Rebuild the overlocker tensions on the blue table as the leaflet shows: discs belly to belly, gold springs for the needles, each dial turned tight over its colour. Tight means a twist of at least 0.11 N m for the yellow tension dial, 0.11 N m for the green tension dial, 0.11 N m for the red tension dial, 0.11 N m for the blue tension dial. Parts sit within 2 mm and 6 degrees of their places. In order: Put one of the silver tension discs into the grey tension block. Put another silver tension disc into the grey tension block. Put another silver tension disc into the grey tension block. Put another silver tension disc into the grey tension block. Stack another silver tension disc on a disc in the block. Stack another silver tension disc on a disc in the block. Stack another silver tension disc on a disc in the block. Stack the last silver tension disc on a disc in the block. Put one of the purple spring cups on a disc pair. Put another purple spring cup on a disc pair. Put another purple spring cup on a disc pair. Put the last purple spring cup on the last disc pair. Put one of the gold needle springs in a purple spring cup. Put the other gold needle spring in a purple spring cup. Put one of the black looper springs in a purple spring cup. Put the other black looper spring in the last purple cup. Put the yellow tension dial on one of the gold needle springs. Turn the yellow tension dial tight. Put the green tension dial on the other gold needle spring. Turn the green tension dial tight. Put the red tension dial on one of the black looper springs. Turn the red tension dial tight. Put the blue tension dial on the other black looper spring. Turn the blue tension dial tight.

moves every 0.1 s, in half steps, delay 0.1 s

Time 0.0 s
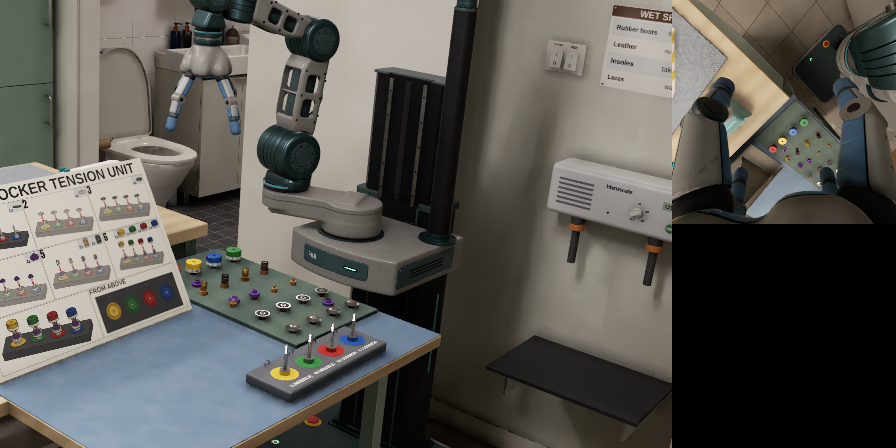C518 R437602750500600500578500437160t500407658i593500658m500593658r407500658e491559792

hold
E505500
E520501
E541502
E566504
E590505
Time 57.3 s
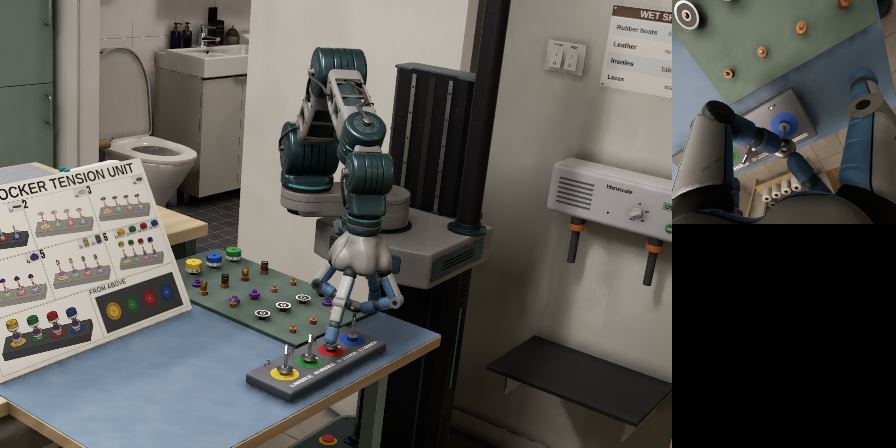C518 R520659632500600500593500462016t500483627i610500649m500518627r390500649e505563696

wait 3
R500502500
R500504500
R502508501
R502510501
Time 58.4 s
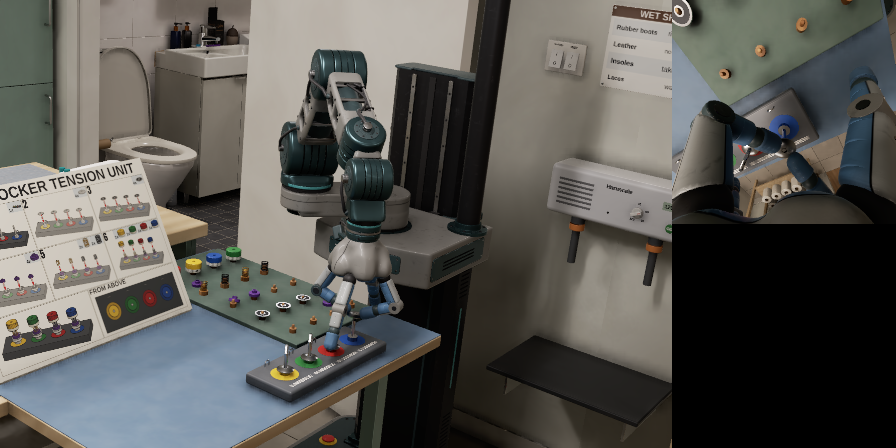C518 R520661632500600500593500462016t500483627i610500649m500518627r390500649e506564695

hold
R500510500
R500522500i502500499r498500499
R500532500i504500498m500499499r496500498
R500534500i505500497r495500497
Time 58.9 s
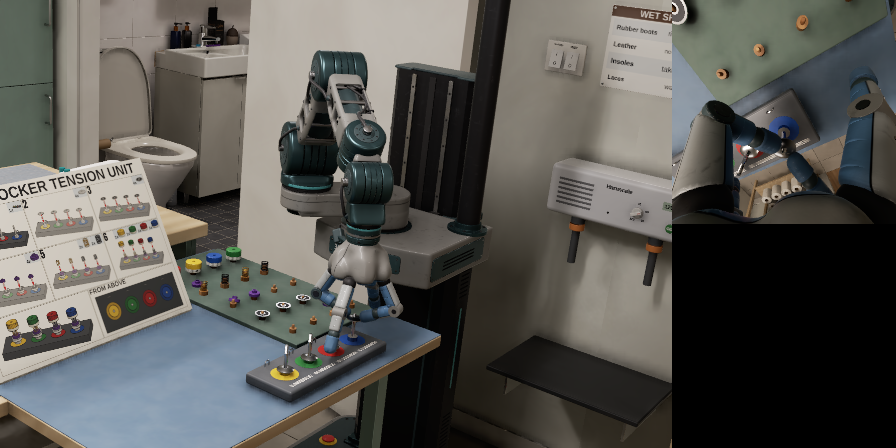C518 R520664632500600500593500462016t500483627i611500649m500518627r389500649e506565694

R500538500t500500501i504500497r496500497
R500542500i505500496m500499502r495500496
R500542500i506500495r494500495
hold
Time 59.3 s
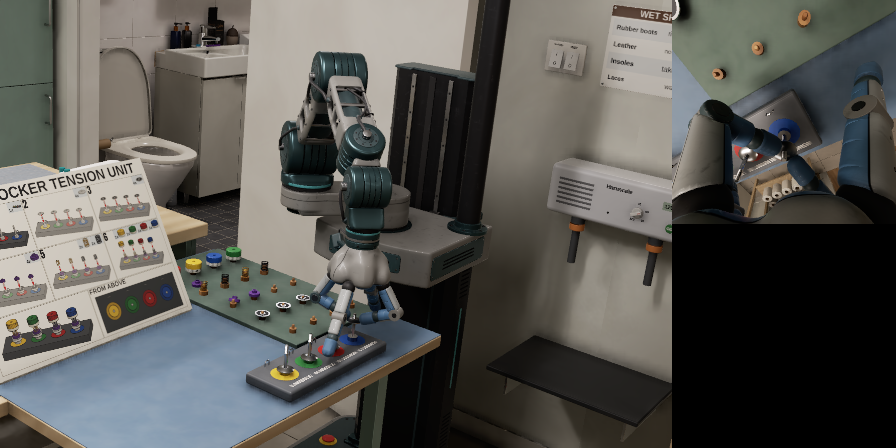C518 R520665632500600498593499462017t500483623i616500645m500519622r384500645e506565694

Ri504500497
Rr498500498
hold
R500528500t500501503m500498504
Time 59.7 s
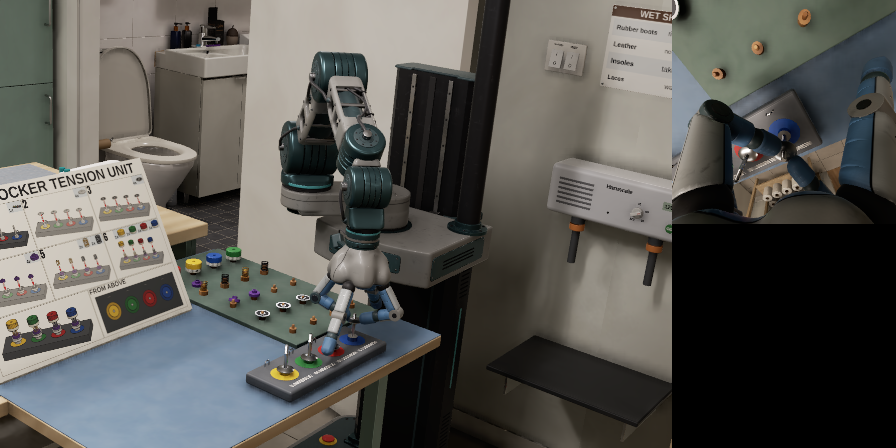C518 R520665632500600498593499462017t500483623i621500641m500519622r379500641e506565694

R500510500i498500501r502500502
R500500500i497500503m500497504r504500503
R500500500i496500503
R500504500i493500505r504500503
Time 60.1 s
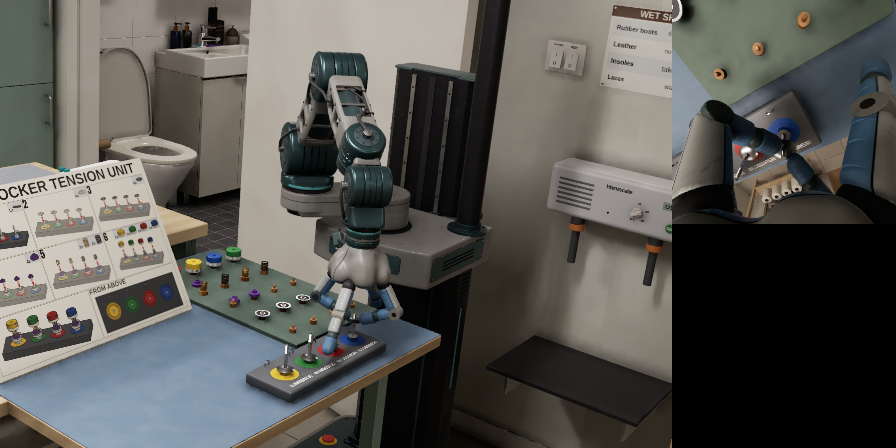C518 R520664632500600499593500462016t500483626i618500643m500518626r382500644e506565694

R500508500i495500503r506500504
Ri495500504m500498499r507500505
Ri496500503
R501510498
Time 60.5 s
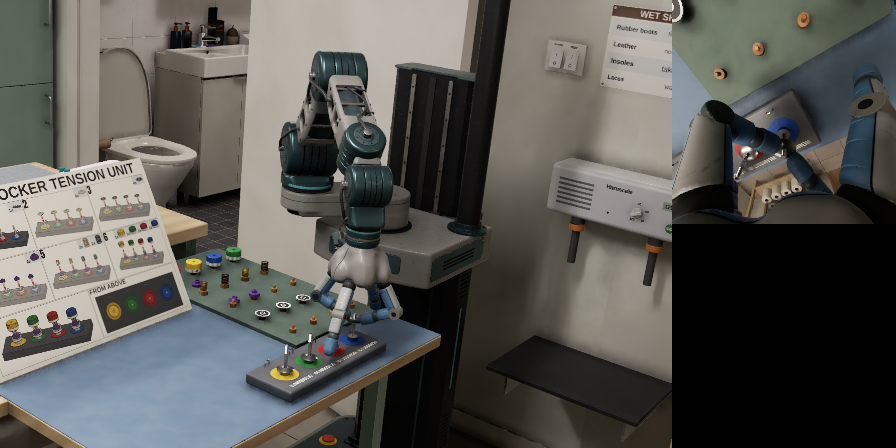C518 R520664632500600499593500462016t500483626i612500648m500518626r389500648e506565694

hold
R502508501
hold
R500508503
R498508503
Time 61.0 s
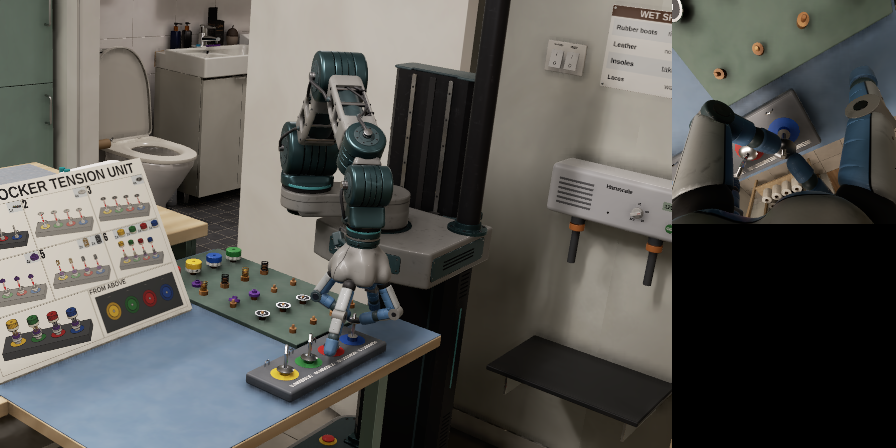C518 R521664632500600499593500462016t500483626i610500649m500518626r390500649e506565694

hold
R497508500
hold
R498508499
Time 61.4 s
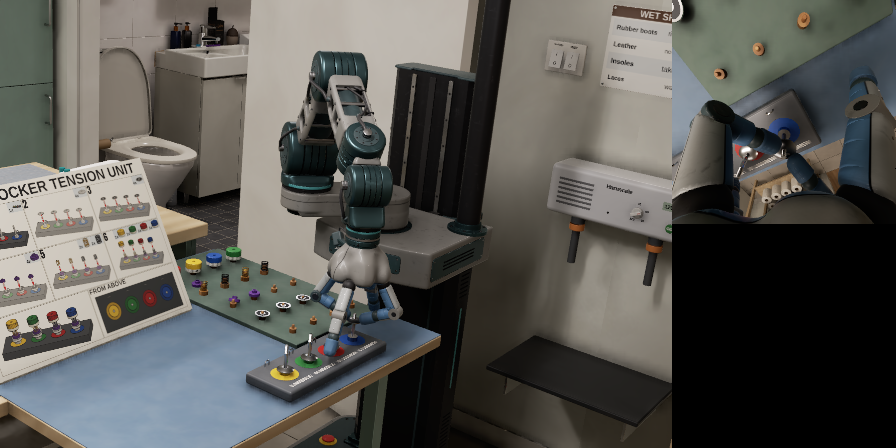C518 R520664632500600499593500462016t500483626i610500649m500518626r390500649e506565694

hold
R500510500
R500512500
R500516500
R500518500
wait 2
R500506500
R499500502
R499498502
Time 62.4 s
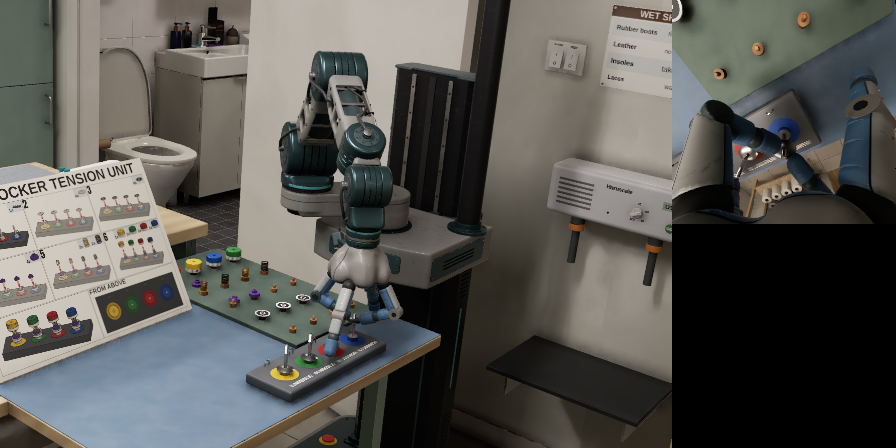C518 R520664632500600499593500462016t500483626i610500649m500518626r390500649e506564694

hold
R500502500
R502504501
hold
R500506503
R498504503
R496504502
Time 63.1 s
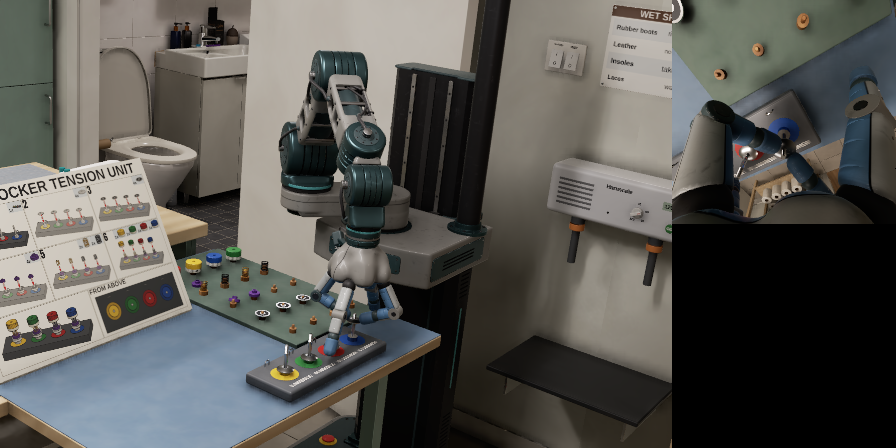C518 R520664632500600499593500462016t500483627i610500649m500518627r390500649e506564694

R497504500
R497504498
R498504496
R501504496
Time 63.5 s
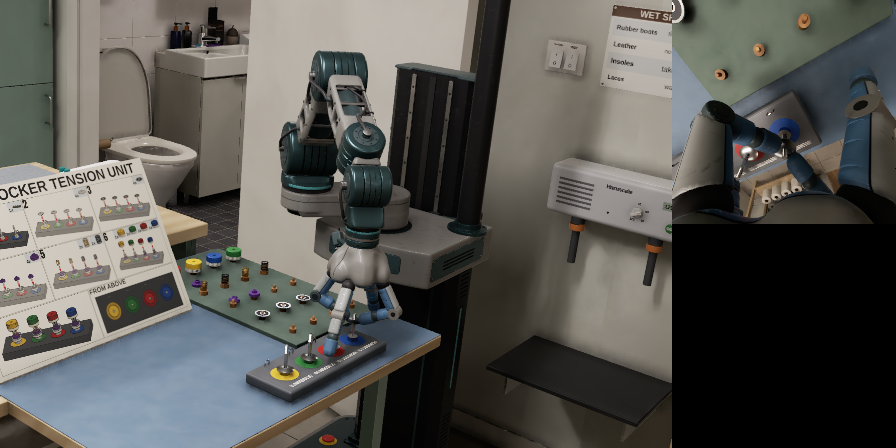C518 R520664632500600500593500463016t500483627i610500649m500518627r390500649e506565694

R504500498
hold
R504500501
R503500502
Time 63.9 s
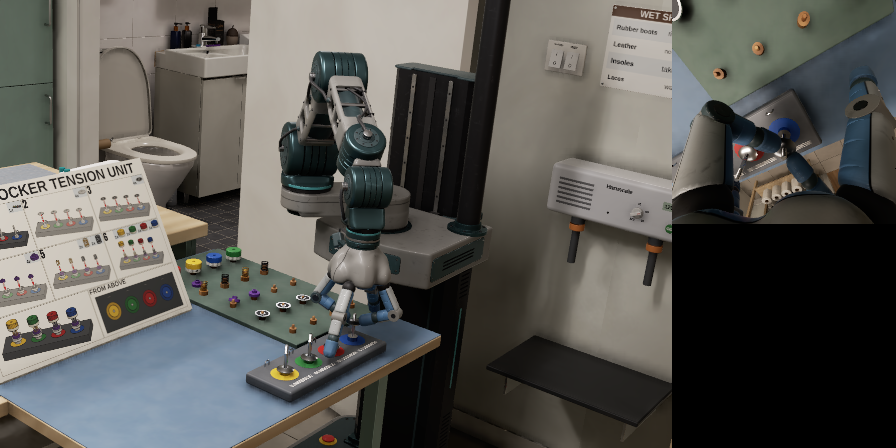C518 R521665632500600500593500462016t500483627i610500649m500518627r390500649e506565694

R500500503
R499502502
R499506502
R500508500
hold
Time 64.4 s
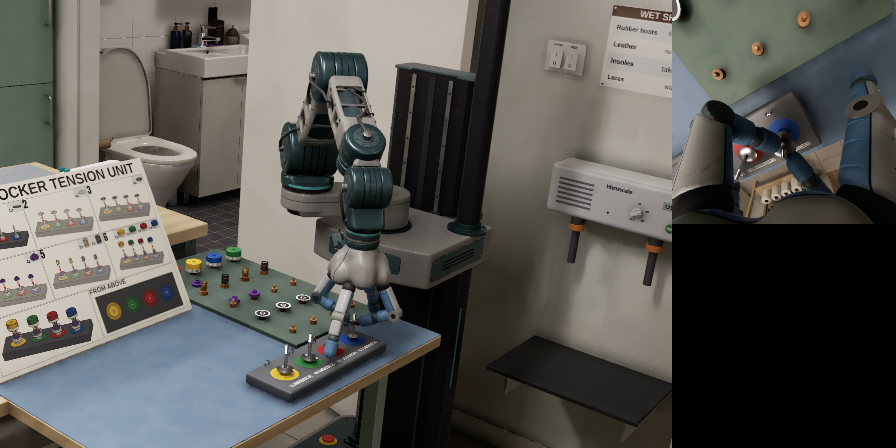C518 R520665632500600500593500462016t500483627i610500649m500518627r390500649e506565694

hold
hold
R499510502m500499499
R499518502i502500499r498500499
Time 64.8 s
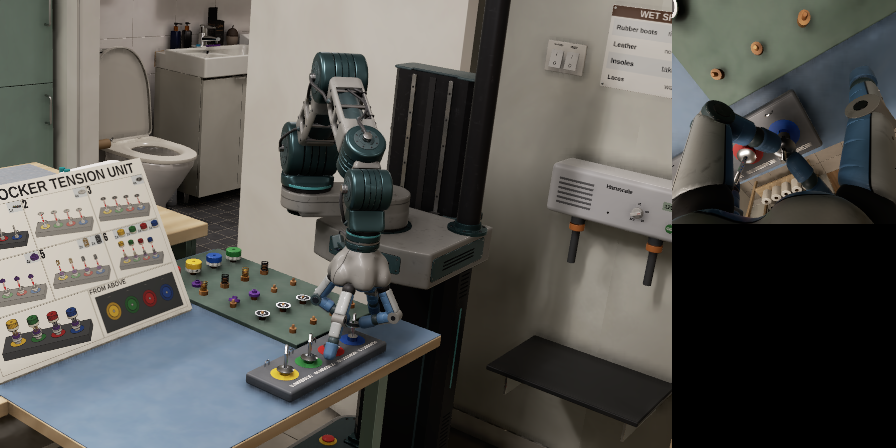C518 R520666632500600500593500462016t500483627i610500649m500518627r390500649e506565693

R500520500i503500498m500499500r497500498
R500518500i504500497r496500497
R500512500i505500496m500499500r496500497
Rr497500498
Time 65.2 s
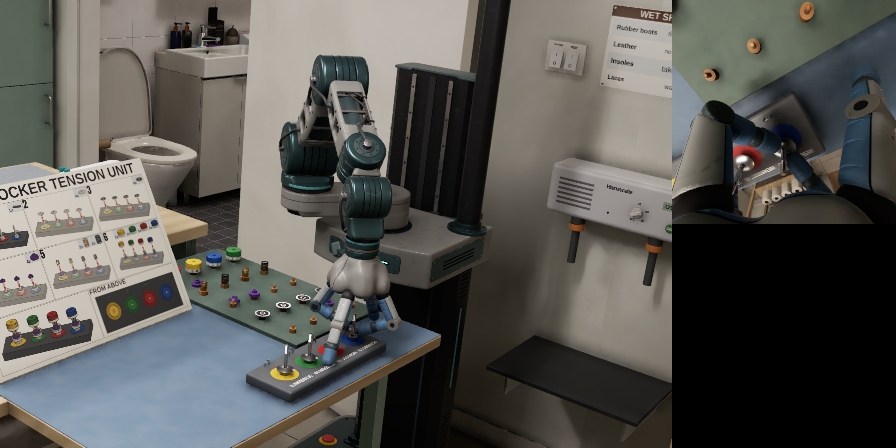C518 R520669632499600499593500462016t500483627i614500647m500518627r384500645e506566692

Ri504500497r498500498
Ri503500498r499500499
Ri503500498r499500499
Rt500499500m500501500
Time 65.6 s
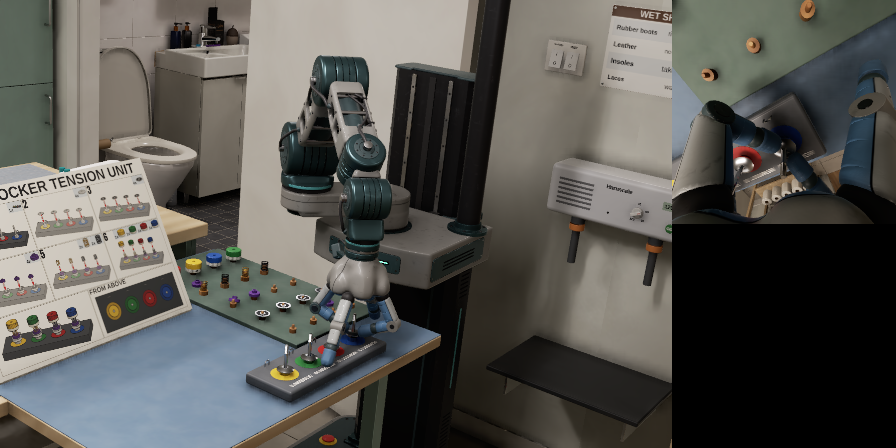C518 R520670632500600499593500462016t500483627i618500643m500518627r381500643e506566692

Rt500495500i503500497m500504500r498500498
Rt500490500i504500496m500509500r497500497
Rt500490500i505500496m500510500r497500497
Rm500507500r496500497
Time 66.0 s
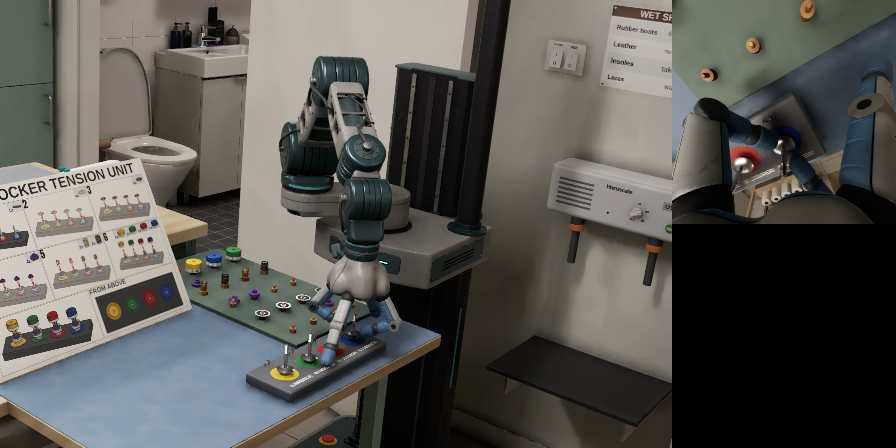C518 R520670632500600500593500462032t500474627i622500640m500525628r379500640e506566692

hold
hold
hold
R500494500
R500484500
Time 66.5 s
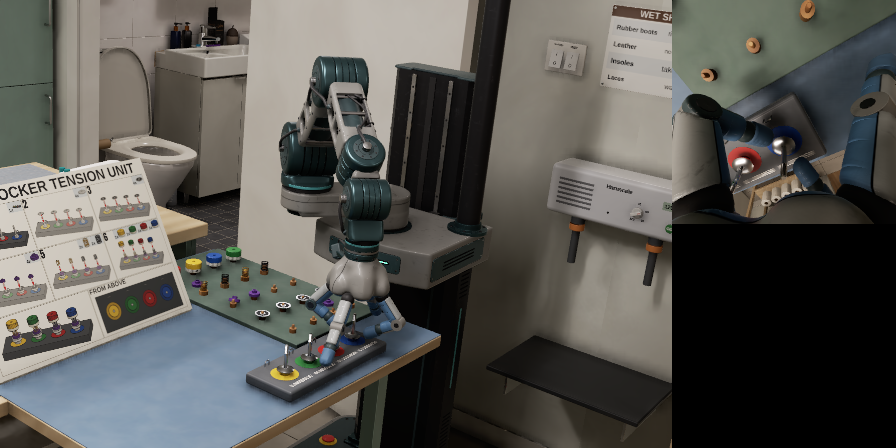C518 R520670632500600500593500462038t500472627i624500638m500528628r376500638e506566692

R500468500
R500450500
R499438502
R493434505e490484525
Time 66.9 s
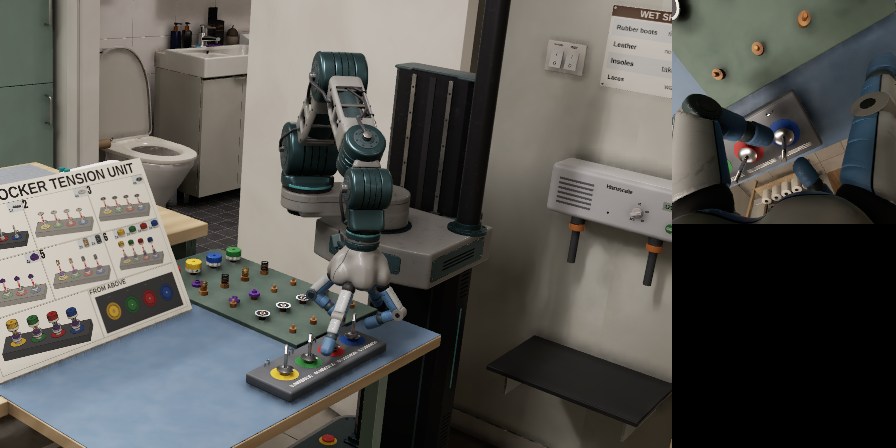C518 R520662632500600500593500462038t500472627i624500638m500528628r376500638e506562695

R477440512
R453452527501498498500
R432468537
R417480546503498500500
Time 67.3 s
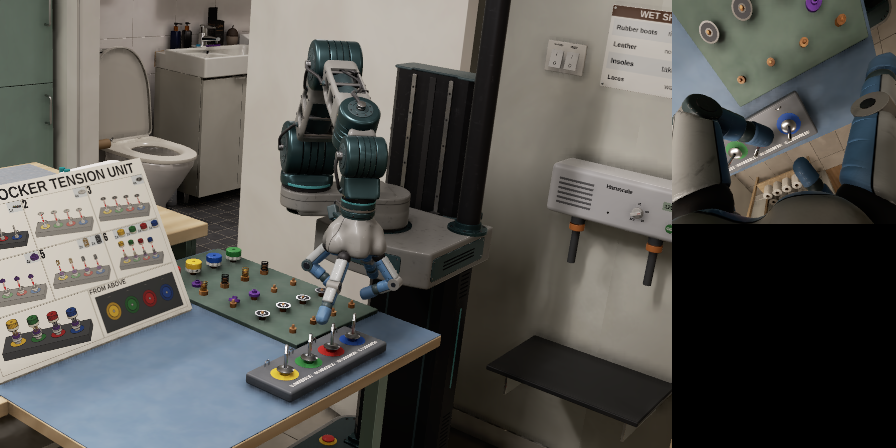C518 R514651636500600500593500463038t500472627i624500638m500528628r376500638e501558704

R410490551
R408498552
R409510550502498501500
R414520547
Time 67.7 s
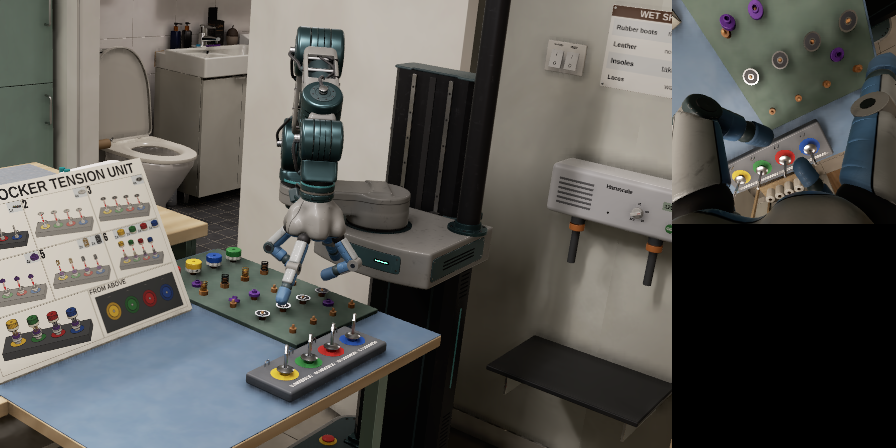C518 R495649646500600500593500464038t500472627i624500638m500528628r376500638e493555713

R428532539501498498500
R444542532
R463546521
R481542511
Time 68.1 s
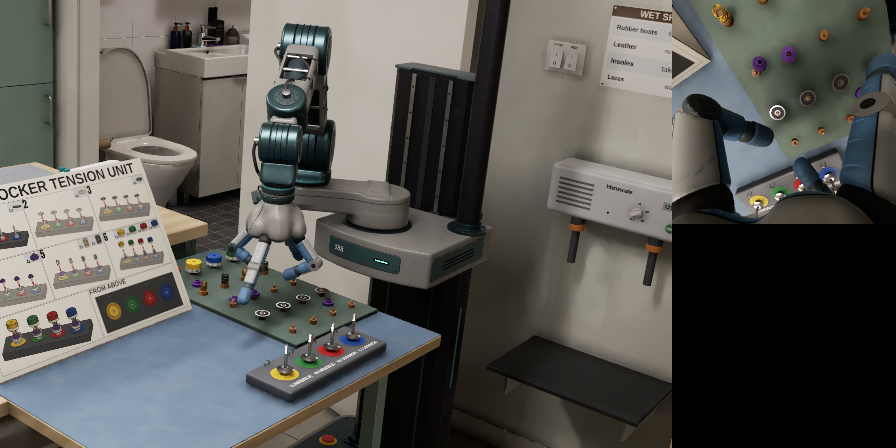C518 R481656654501600501594499465038t500472627i624500638m500528628r376500638e488557715

R495534503
R500526500
R500516500e499510494
R500510500e500508497
